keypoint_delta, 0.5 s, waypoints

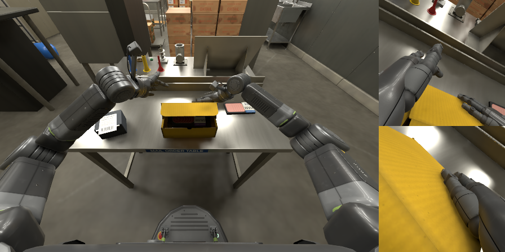R 72 450 450, -26 91 -33, -50 16 85, 30, tips 56 104 74, 27 145 96, 4 153 102, -17 145 98, -40 123 85. L -81 301 448, 79 54 30, 48 -23 -85, 6, tips 55 -104 75, 20 -96 125, 4 -154 102, -17 -145 97, -40 -123 85. Base. Head 0 47. Camera 526, 0 76 64, 100 0 0

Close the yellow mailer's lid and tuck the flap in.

R495521502498505514503500507t499500501i500498502m500500500r500500500l500500500 L535456491460553485465542488i500500500m500500500r500501501l500500500 B500500500 E500499
